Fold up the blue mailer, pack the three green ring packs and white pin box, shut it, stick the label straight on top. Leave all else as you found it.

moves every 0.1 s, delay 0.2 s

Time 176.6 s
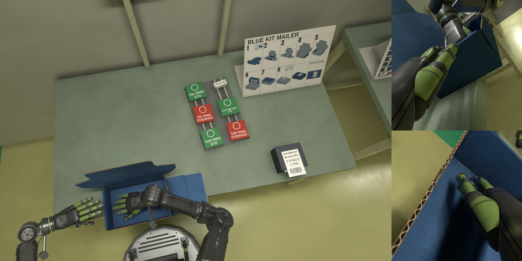C570 R437787265507600502402507482032t555604574i527644596m503659595r482646596l460623585e523763248 L390781257550584519422554468030t556396575i527357597m505346602r482355598l460377585e345771172

Ri499492508m505492507r499493507 L499511500499500502500
Ri499493508 L498513499499500503500i500500501m500503503
R504508499499499493500i499493507m506493506 L499513499m500503503
R500505499499499495500m505495504 L499513499498500503500i500503503
R497503499499499497500m504495505e491503501 L499512500497500504500i500504505m500503503r501504505
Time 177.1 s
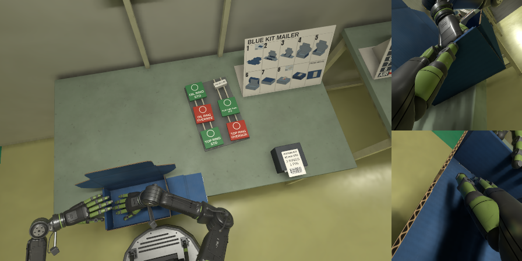C570 R437787265506600502402507482031t555604574i526643597m505657596r481645597l460623585e523763249 L394784258549585520421553468033t556396575i527352592m505344599r482352594l460377585e346772173

R496501498499500498500i501495505m503495505r501494506 L499513499i500505506m500504504
R497501498i501496504m501496505r502495505 L499514499496500505500i500507509m499504504
R499502499500499497500m500496504 L498517498495500506500i500508511m499503504r500506507
R500503500m500498503r502498502 L497519498495500508500i500509512r500509510
Ri502499501m499497504r503499501 L497522498495500508500i500510513r500510512
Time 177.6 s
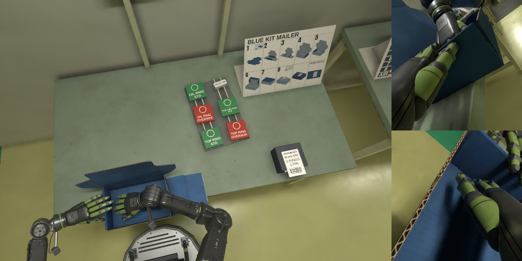C570 R435786264504600500402504483026t555604574i525638602m508651602r481639603l460623585e521765248 L394785259548585520421552468034t556396575i527351589m505344598r482350591l460376584e346772173

Ri502500501m499498503r503500500 L497523498494500508500i500511514m500505507r500510512l500502503
R499500502500500500500i502501500m499497504r503501500 L499500502500500500500i500512516m500506508r501511513l500503503
R499500502i502503497m499498503r502502499 Li500514517m500508510r501512514l500503503
Ri501505495m498498503r500504496 L500504501i500512514m500507509
Ri500503496m497497504r499504496 Li499511511m500501501r500507507l500499499
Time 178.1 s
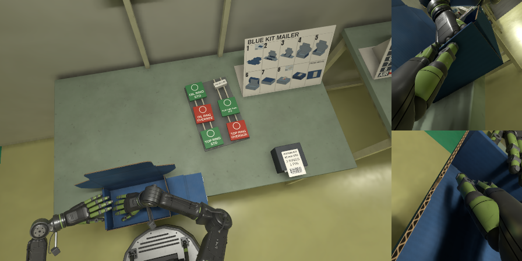C570 R435786264502600501402502483026t555604574i527639602m507650604r484640602l460623585e521765247 L393783259550584523422555470031t556396575i527355595m504346601r483356598l460378586e347772172

Ri499502497m497498504
Rm497498503r499501498 Lm500501501
R501498502m497501500 L498506499m501505505r500504504
R502495502m497499501r499500500 L498502499i500506506m501501500r500503504
R503492502m497500500r500499500 L498498500m501500499r500502503
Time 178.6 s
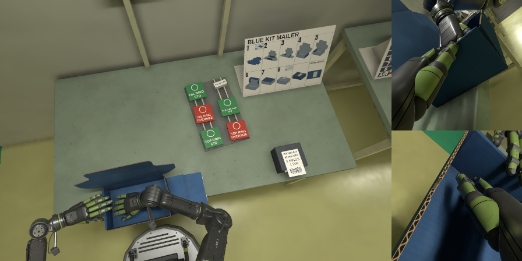C570 R435785264502600501402503482028t555604574i527643597m506651606r483644599l460623585e521765248 L394783259549584523422554470028t556396575i527360600m504347603r483359601l460377585e346772173

R505489501m500502497 L498495500i499505504m501499497r500501501
R515485501500504500500m501503496 L498495499498501503500i499502501m500498496r500502502
R529480500499508501500r499504495 L497495499497502504500i499499499m500497495r499497497
R538478501499508503500m501501499 L497495499497503504500i499499499r500495494
R540479503499506505500 L497494500498503503500i500494494
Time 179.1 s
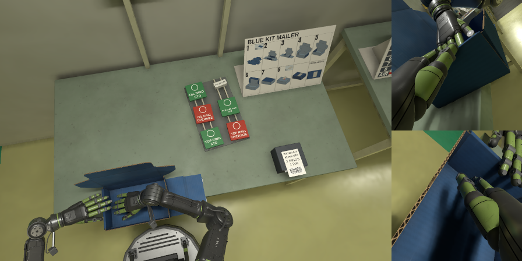C570 R439780265503600500401503486029t555604574i527643597m504653603r483640604l460623585e527762248 L392781259547586520419551469024t556396575i526365604m505350606r483361604l460377585e344770175

R540480504499504507500r500504495 L497495500498503503500i501494494r500497497
R541481505499502509500 L497495500498503503500
R541481506499502509500 L497495499498503503500i500498498
R540482505500502509500e536484471 L497495499498503503500i500499499
R536490500500503508500e537480466 L501494500498502505500
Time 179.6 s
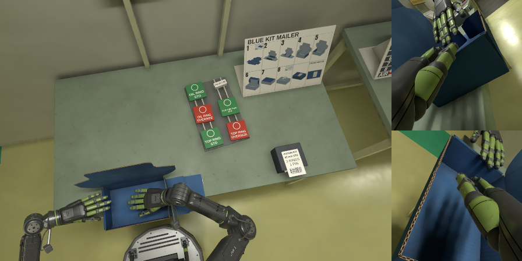C570 R461769267490600499401490495029t555604574i527643597m504653602r483642602l460623585e550754237 L391778259542590514415544472028t556396575i527358598m505350606r482355597l460377585e340767179

R532500493500505507500 L506493500497500507500
R530504490500507506500 L509492500497499508500
R529505488501507506500e524486454 L509492499497499509500
R528505488501506506500e510504451 L509491499497499509500
R529505488500506506500e495522449 L509491500497498508500
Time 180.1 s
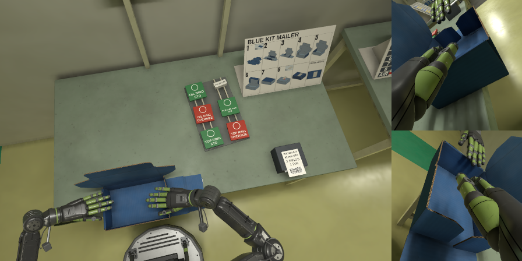C570 R478766265476597501403476503029t555604574i527643597m504653602r483642601l460623585e567743215 L392775259532595508410533471028t556396575i527357597m505350606r482355598l460377585e338764185

R532506488500508507500e488525445 L509491501498498509500
R539508485500510508500e484521438 L511491501497498511500
R545511482501511509500 L514490501496498513500
R545519480501512510500 L517494501495498514500
R539527479501513509500 L518500502495498513500
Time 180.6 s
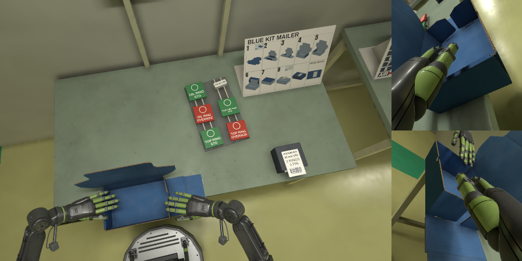C570 R496769258462592508409461517029t555604574i527643597m504653602r483642601l460623585e561754183 L397771259513599503407513467028t556396575i527357597m505350606r482355598l460377585e337761197

R529536480501513508500 L519509504496499512500
R522543480502512507500 L519518505496500511500
R518546481502512506500 L518524505496500510500
R516542483502512505500 L515525505497500508500
R508525490501507503500 L506521502499500506500
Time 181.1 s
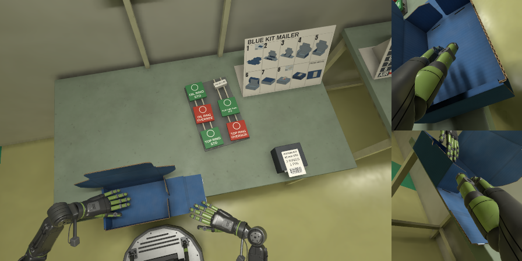C570 R513786248450584523424445534029t555604574i527643597m504653602r483642601l460623585e541761158 L407776260489599494407487465028t556396575i527357597m505350606r482355598l460377585e345761211

L497516499499500504500
R499500500 L493514498499500503500
L492517498498500504500
L491520498497500506500m499501501
L492522497496500508500m498505505r500503503
